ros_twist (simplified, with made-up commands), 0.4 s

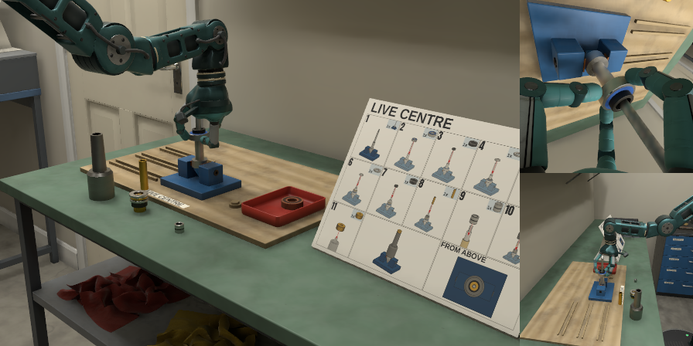R 627 20 132, 25 47 -85, 40 75 53, 37, tips 0 -14 136, 29 17 153, -29 17 153. Camera -484 -966 552, 76 56 -32, 59 -80 -1

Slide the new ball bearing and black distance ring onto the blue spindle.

twist: {linear: {x: 0.000, y: 0.000, z: -0.024}, angular: {x: 0.00, y: 0.00, z: 0.00}}
gripper: {position: 0.023}
thumb: {thumb_x: 0.000, thumb_y: 0.000, thumb_z: 0.000}
index: {index_x: 0.000, index_y: 0.000, index_z: 0.000}
middle: {middle_x: 0.000, middle_y: 0.000, middle_z: 0.000}
